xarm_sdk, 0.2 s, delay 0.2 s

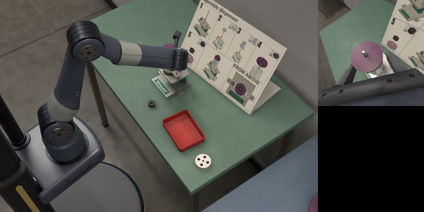R 555 -51 160, 38 60 -71, 85 -53 0, 79. Camera -182 -878 1361, 37 46 -81, 73 -68 -5
arm.set_servo_cartesian([554.8, -51.1, 159.8, -179.8, -45.0, 57.6])
arm.set_gripper_position(613)

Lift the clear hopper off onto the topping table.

arm.set_servo_cartesian([556.4, -48.1, 153.2, -179.9, -45.1, 57.6])
